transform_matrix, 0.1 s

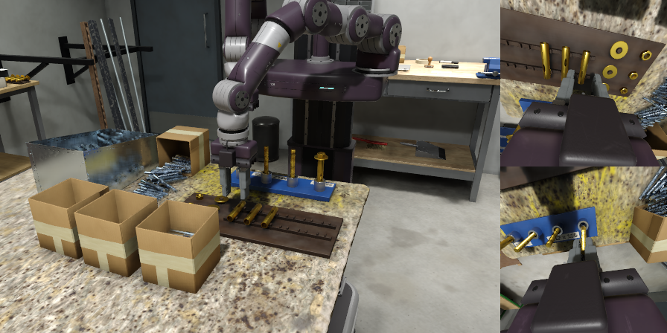R 345 -122 148, 1 1 -100, 1 -100 -1, 10. L 545 -49 79, 0 1 -100, 0 -100 -1, 35. Base. Camera 1328 311 509, -85 -35 -39, -37 93 -2
right matrix: 1.000 0.011 0.008 0.345 0.011 -1.000 0.006 -0.122 0.008 -0.006 -1.000 0.148; gripper: 0.010
left matrix: 1.000 0.001 0.004 0.545 0.001 -1.000 0.008 -0.049 0.004 -0.008 -1.000 0.079; gripper: 0.035
base: 0.000 0.000 0.000

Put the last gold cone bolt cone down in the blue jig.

right matrix: 1.000 0.019 0.007 0.346 0.019 -1.000 -0.002 -0.121 0.007 0.002 -1.000 0.148; gripper: 0.000
left matrix: 1.000 -0.001 0.005 0.545 -0.001 -1.000 0.008 -0.049 0.005 -0.008 -1.000 0.076
base: 0.000 0.000 0.001
